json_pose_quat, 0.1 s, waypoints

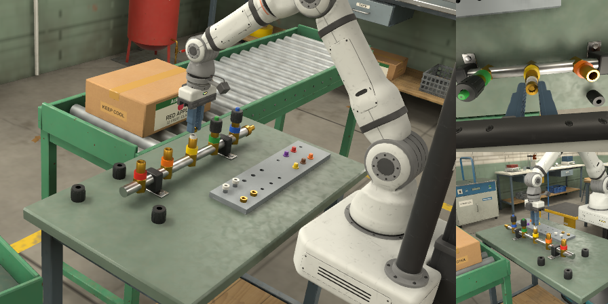R 622 28 139, 0 0 -100, -6 100 0, 18. Base. Camera -378 1245 866, 52 -73 -45, -77 -63 12
{"arm": {"position": [0.622, 0.028, 0.139], "rotation": [0.001, 0.028, -1.000, -0.001], "gripper": 0.018}, "base": [0.000, 0.000, 0.000]}

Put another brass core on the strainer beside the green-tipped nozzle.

{"arm": {"position": [0.622, 0.028, 0.130], "rotation": [0.000, 0.028, -1.000, -0.002], "gripper": 0.012}}
